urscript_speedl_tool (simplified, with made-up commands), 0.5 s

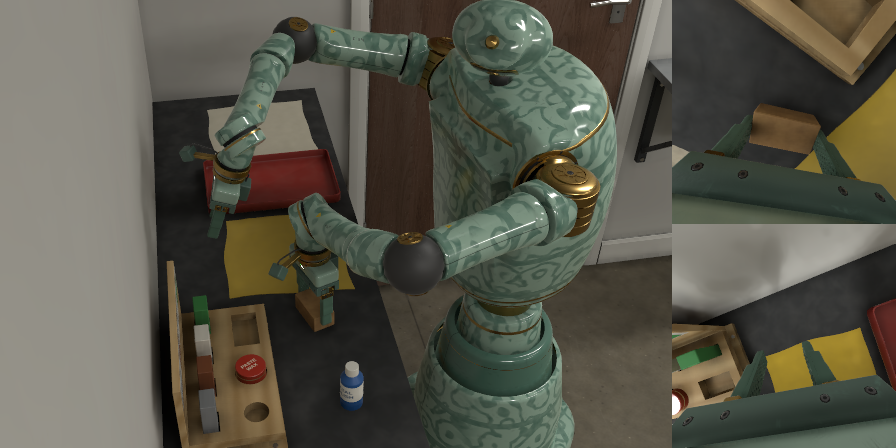R -234 1065 1335, -30 95 0, -3 -1 100, 50. L -38 1171 1214, 1 100 -1, -49 1 87, 79. Base. Camera 2047, 0 63 78, 100 0 0

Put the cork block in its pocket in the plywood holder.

right: speedl(in_tool([0.000, 0.000, 0.000, 0.00, 0.00, 0.00]), a=5)
right: rq_move(140)
left: speedl(in_tool([0.118, 0.010, -0.098, 0.00, 0.00, 0.31]), a=5)
left: rq_move(82)
set_base([0.000, 0.000, 0.000])
